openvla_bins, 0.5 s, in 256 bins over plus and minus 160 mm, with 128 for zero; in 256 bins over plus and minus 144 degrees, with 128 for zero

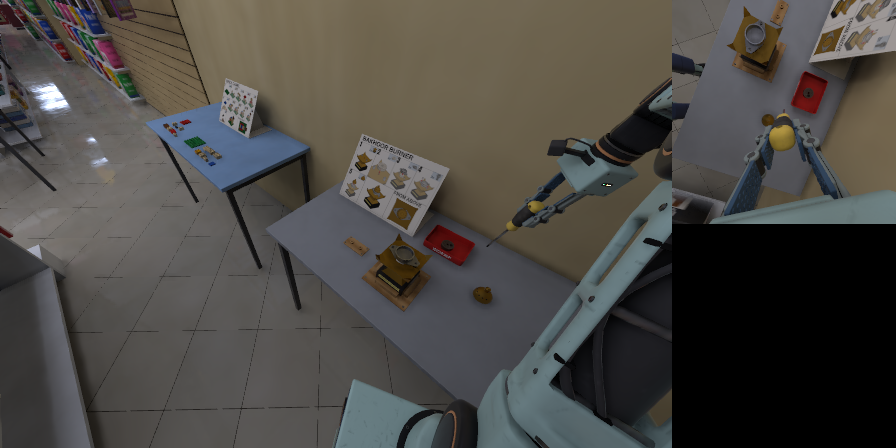R 481 -25 581, -12 56 82, 11 -81 57, 31. Base. Camera 749, 0 -70 -72

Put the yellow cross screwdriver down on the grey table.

226 136 134 129 138 151 39 128 128 128
